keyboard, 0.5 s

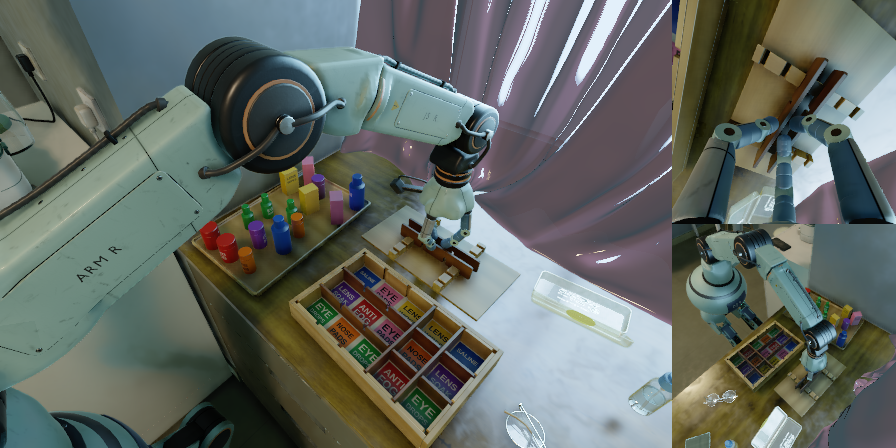R 187 521 508, 0 100 0, 75 0 66, 16, tips 0 -16 146, 14 8 147, -14 8 147. Base. Camera 573, -2 68 73, 100 3 0

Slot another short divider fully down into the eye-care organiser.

> f8 x2 thumb 0 3 0 index -3 -2 0 middle 2 -2 0
